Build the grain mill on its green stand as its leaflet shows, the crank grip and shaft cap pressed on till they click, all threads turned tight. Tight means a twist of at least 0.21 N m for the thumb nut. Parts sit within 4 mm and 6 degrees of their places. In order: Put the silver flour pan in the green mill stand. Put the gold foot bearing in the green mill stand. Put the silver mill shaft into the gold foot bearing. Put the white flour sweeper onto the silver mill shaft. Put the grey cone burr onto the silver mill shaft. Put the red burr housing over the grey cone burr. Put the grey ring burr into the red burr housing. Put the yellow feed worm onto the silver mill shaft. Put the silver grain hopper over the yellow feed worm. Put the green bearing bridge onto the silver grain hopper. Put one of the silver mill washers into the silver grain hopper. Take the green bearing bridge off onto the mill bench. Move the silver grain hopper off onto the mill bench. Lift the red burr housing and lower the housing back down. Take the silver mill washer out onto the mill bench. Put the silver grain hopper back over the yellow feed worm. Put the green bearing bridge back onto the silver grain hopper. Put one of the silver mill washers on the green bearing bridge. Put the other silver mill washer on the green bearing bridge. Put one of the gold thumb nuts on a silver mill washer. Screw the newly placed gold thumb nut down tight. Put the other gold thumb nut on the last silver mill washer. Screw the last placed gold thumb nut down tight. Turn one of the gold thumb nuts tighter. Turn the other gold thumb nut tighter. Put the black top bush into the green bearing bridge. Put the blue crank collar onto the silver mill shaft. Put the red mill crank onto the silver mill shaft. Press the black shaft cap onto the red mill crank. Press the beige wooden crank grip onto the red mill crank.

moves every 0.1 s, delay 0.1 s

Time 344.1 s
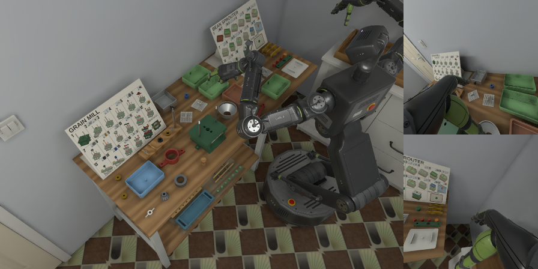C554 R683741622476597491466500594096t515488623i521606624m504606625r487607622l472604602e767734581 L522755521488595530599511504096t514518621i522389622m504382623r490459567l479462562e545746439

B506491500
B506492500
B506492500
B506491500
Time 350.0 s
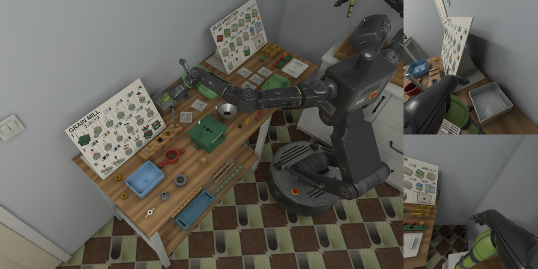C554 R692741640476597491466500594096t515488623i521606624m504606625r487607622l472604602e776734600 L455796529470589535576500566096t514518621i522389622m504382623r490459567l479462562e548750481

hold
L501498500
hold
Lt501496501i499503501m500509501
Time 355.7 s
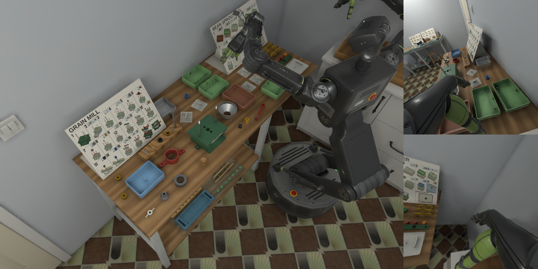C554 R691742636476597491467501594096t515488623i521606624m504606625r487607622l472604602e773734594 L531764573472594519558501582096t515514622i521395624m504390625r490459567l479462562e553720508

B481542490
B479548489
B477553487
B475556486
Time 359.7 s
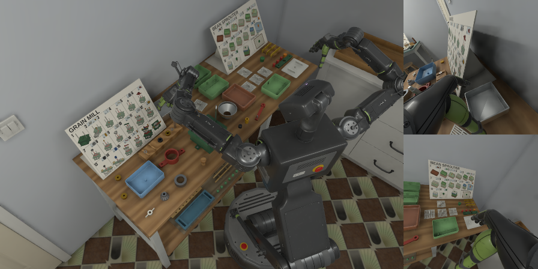C554 R634742540475597496485500599096t515488623i521606624m504606625r487607622l472604602e707734484 L450798521476594524572501569096t515514622i521394624m504390625r490459567l479462562e478736453

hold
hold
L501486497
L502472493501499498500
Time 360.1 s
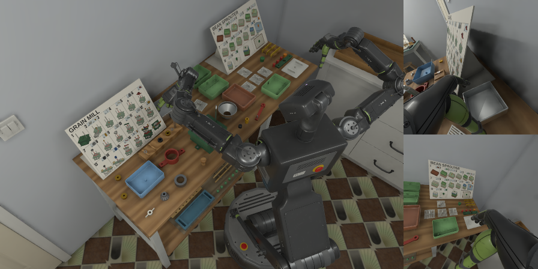C554 R634741540475597496485500599096t515488623i521606624m504606625r487607622l472604602e707734484 L450799521476594524572500569096t515514622i521394624m504390625r490459567l479462562e478737453

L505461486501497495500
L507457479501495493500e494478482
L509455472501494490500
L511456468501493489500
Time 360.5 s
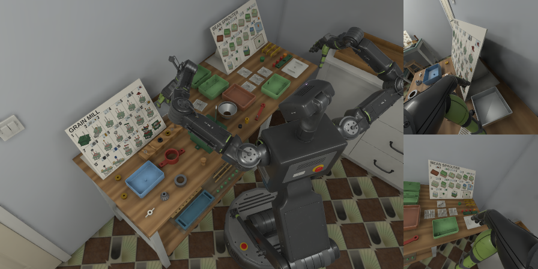C554 R634742540475597496485500599096t515488623i521606624m504606625r487607622l472604602e707734484 L452784516481595525569495572096t515514622i521393624m504390625r490459567l479462562e475729447

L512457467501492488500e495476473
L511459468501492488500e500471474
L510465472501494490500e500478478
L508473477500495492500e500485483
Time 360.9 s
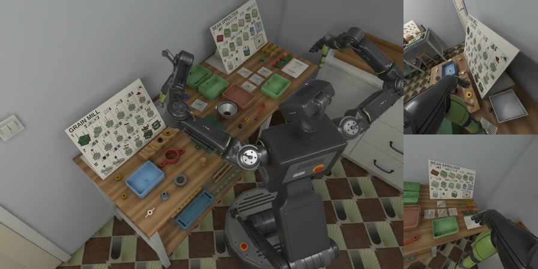C554 R633741540475597496485500599096t515488623i521606624m504606625r487607622l472604602e707734484 L457766503494596526559482579096t515514622i521393624m504390625r490459567l479462562e473719435

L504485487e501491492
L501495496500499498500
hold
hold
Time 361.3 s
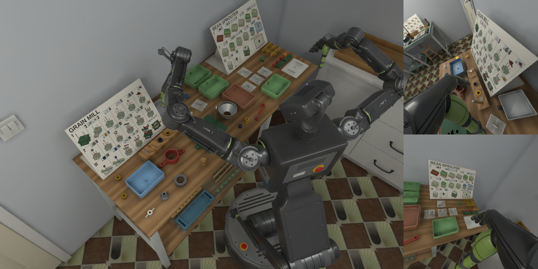C554 R634742540475597496485500599096t515488623i521606624m504606625r487607622l472604602e707734484 L459759497500596526554478581096t515514622i521393624m504390625r490459567l479462562e473715430

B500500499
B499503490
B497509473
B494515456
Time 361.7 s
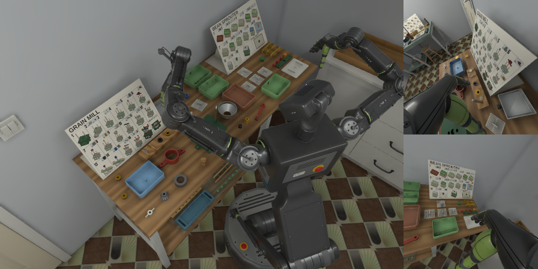C554 R635742540475597496486500599096t515488623i521606624m504606625r487607622l472604602e708734483 L460759498501596526555478581096t515514622i521393624m504390625r490459567l479462562e472715431

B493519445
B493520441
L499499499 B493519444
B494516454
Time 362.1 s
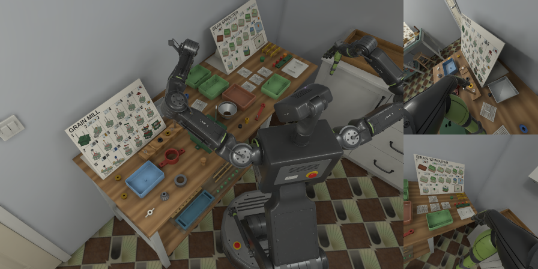C554 R646741529474597500500500600096t515488623i521606624m504606625r487607622l472604602e711734459 L467759511504596526565477573096t515514622i521393624m504390625r490459567l479462562e470715445

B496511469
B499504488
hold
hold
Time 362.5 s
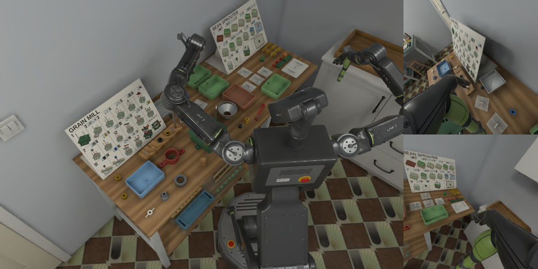C554 R653741518475597503512500599096t515488623i521606624m504606625r487607622l472604602e711734445 L474759521508596525573477564096t515514622i521393624m504390625r490459567l479462562e470715454

hold
hold
hold
hold
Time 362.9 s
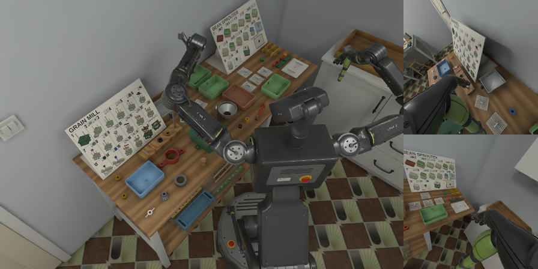C554 R654742519474597503511500599096t515488623i521606624m504606625r487607622l472604602e711734445 L475759522507596525573478565096t515514622i521393624m504390625r490459567l479462562e470715454

hold
L500501500
L497509502
L493519506
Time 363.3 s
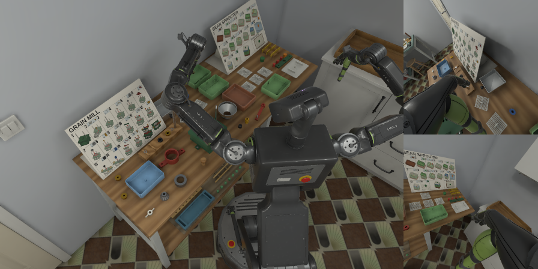C554 R654742518474597503511500599096t515488623i521606624m504606625r487607622l472604602e711734445 L474759522507596525573478565096t515514622i521393624m504390625r490459567l479462562e470715454

L490530510
L489536512
L488538512
L487538513e501514510
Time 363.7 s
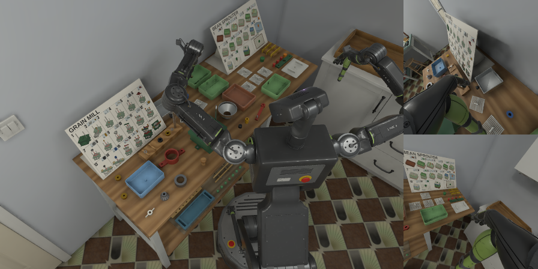C554 R654742518474597503511500599096t515488623i521606624m504606625r487607622l472604602e711734445 L471769525507597525573478565096t515514622i521393624m504390625r490459567l479462562e469721457

L488538513e503514512
L489537512e504515512
L490532510
L492523508
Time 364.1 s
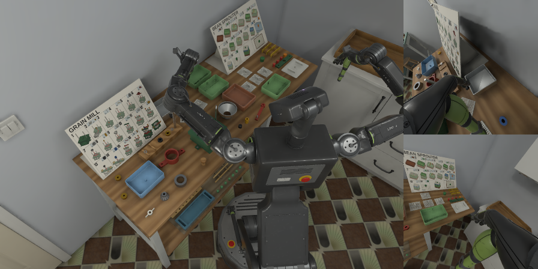C554 R654742518475597503511500599096t515488623i521606624m504606625r487607622l472604602e711734445 L465789532507597525573478565096t515514622i521393624m504390625r490459567l479462562e470727461

L496512504
L499503500
hold
hold
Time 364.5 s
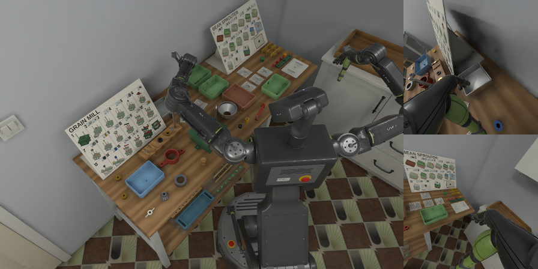C554 R654742518475597503511500599096t515488623i521606624m504606625r487607622l472604602e711734445 L463795534507597525573478564096t515514622i521393624m504390625r490459567l479462562e471731464

L502508497500499501500
L503518495
L502521495
L501519497
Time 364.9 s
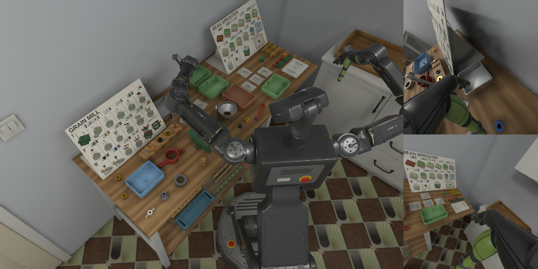C554 R654742518474597503511500599096t515488623i521606624m504606625r487607622l472604602e711734445 L464799533506597525573478565096t515514622i521393624m504390625r490459567l479462562e471732464

L502516498
L503513498
L506507499
L510502499
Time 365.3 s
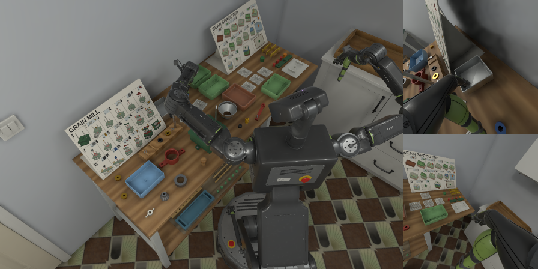C554 R654742518474597503511500599096t515488623i521606624m504606625r487607622l472604602e711734445 L465807532506597525573478565096t515514622i521393624m504390625r490459567l479462562e470736464

L512500499
L512499498e504496504
L513499498
L513498499
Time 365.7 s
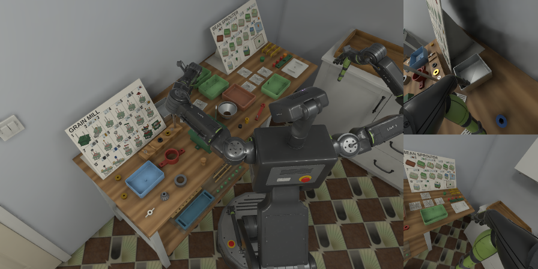C554 R654742518475597503511500599096t515488623i521606624m504606625r487607622l472604602e711734445 L469808532506597525573479565096t515514622i521393624m504390625r490459567l479462562e471735465

L512499499
L512499498
L512499498
L511498499
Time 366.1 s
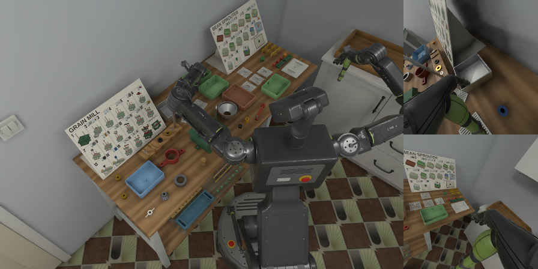C554 R654742518474597503511500599096t515488623i521606624m504606625r487607622l472604602e711734445 L475808532506597525573478565096t515514622i521393624m504390625r490459567l479462562e472734466

L507494499
L502488499
L497485499
L495485499
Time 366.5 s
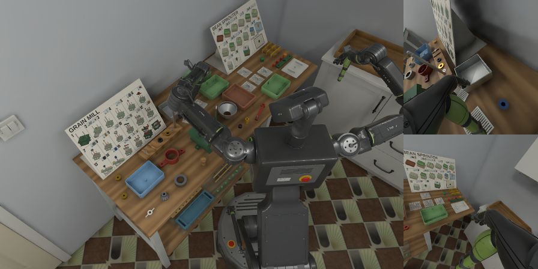C554 R654742518474597503511500599096t515488623i521606624m504606625r487607622l472604602e711734445 L478806532506597525573478565096t515514622i521393624m504390625r490459567l479462562e473733467

L497490499
L499496499
hold
hold
Lt500504498i501491496m500492498
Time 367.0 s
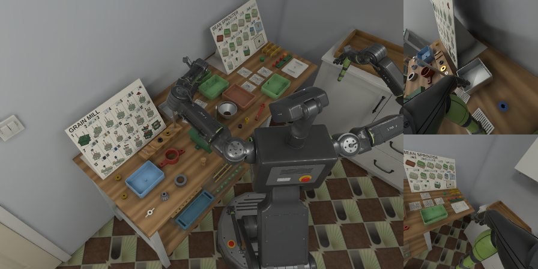C554 R654742518474597503511500599096t515488623i521606624m504606625r487607622l472604602e711734445 L477802532506597525573478565096t515514622i521393624m504390625r490459567l479462562e473732466

hold
Lt500503499
Lm500498500
hold
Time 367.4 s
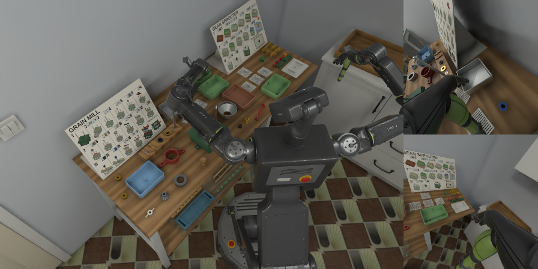C554 R654742518474597503511500599096t515488623i521606624m504606625r487607622l472604602e711734445 L477802532506597525573478565096t515517621i522385620m504382623r490459567l479462562e473732466

hold
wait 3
L502488499499502502500
L505477498499504504500e505487501
L508467498499505505500e507482500
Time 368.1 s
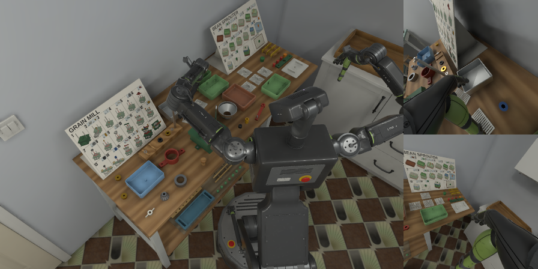C554 R654742518475597503511500599096t515488623i521606624m504606625r487607622l472604602e711734445 L477800532505597524574480564096t515518621i522385620m504382623r490459567l479462562e473731466

L509461498498506506500e509481501
L510458498497507507500e511480501
L510457499497507507500e511480500
L510458499498507507500e512480500
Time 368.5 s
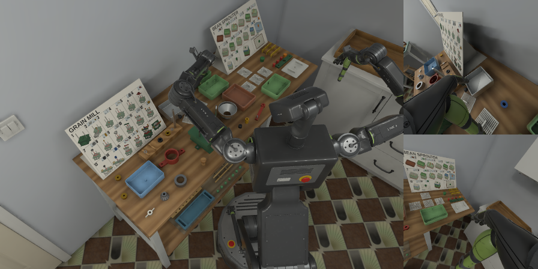C554 R654742518474597503511500599096t515488623i521606624m504606625r487607622l472604602e711734445 L481784532499598522581488558096t515518621i522385620m504382623r490459567l479462562e476723466

L509460498498507507500
L507466498498506506500
L506473498498505504500
L503486499
